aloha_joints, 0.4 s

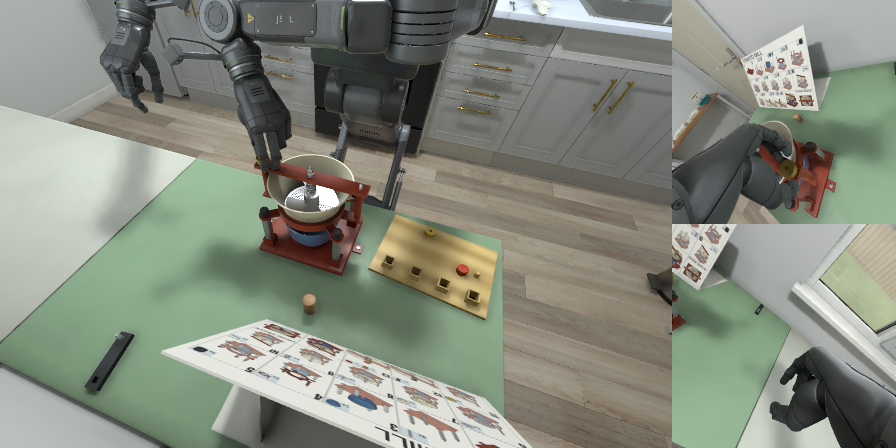R joints 98 88 -87 125 71 -67 41, 413 -373 231, 0 0 -100, 100 -1 0, 16, tips 15 25 124, 15 69 125, 7 44 74, -10 40 66, -21 39 60. L joints 99 -10 -95 77 71 -111 133, 463 -83 202, 0 0 -100, -64 -77 0, 34, tips 15 -22 124, 24 -71 125, 6 -71 125, -10 -40 66, -22 -40 59. Torso joints 271. Base. Camera 866 191 562, -62 -19 -76, -32 95 3
[1.736, -0.166, -1.665, 1.352, 1.239, -1.942, 2.316, 0.36, 0.015, -0.022, 0.124, 0.024, -0.071, 0.125, 0.006, -0.071, 0.125, -0.010, -0.040, 0.066, -0.022, -0.040, 0.059, 1.707, 1.543, -1.512, 2.186, 1.239, -1.172, 0.720, 0.17, 0.015, 0.025, 0.124, 0.015, 0.069, 0.125, 0.007, 0.044, 0.074, -0.010, 0.040, 0.066, -0.021, 0.039, 0.060, 0.271, 0.000, 0.000, 0.000]

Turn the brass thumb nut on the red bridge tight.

[1.737, -0.168, -1.665, 1.350, 1.239, -1.941, 2.314, 0.26, 0.016, -0.032, 0.123, 0.024, -0.067, 0.125, 0.006, -0.066, 0.125, -0.010, -0.040, 0.066, -0.021, -0.040, 0.059, 1.706, 1.544, -1.513, 2.185, 1.239, -1.171, 0.719, 0.17, 0.015, 0.025, 0.124, 0.016, 0.068, 0.125, 0.006, 0.044, 0.074, -0.010, 0.040, 0.066, -0.021, 0.039, 0.060, 0.271, 0.000, 0.000, 0.000]
